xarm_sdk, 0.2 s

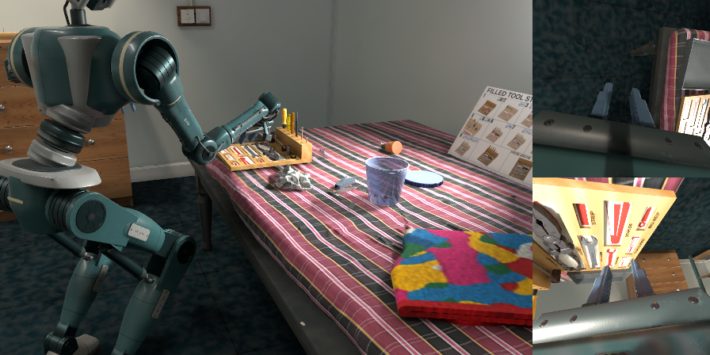R 560 -169 104, 27 62 -74, -93 35 -4, 32. L 459 314 182, 34 0 -94, 60 -77 22, 28. Base. Camera -853 -1105 575, 80 48 -34, 52 -86 0
right.set_servo_cartesian([560.1, -168.7, 104.5, -176.8, 42.4, -108.5])
right.set_gripper_position(244)
left.set_servo_cartesian([459.0, 313.8, 181.8, 167.0, -15.5, 41.4])
left.set_gripper_position(220)
base.move(0.0, 0.0, 0.0)

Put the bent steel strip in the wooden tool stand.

right.set_servo_cartesian([527.3, -218.0, 105.2, -172.0, 35.8, -92.0])
right.set_gripper_position(275)
left.set_servo_cartesian([459.0, 313.6, 181.9, 167.0, -15.5, 41.4])
base.move(-0.1, -0.2, 0.0)
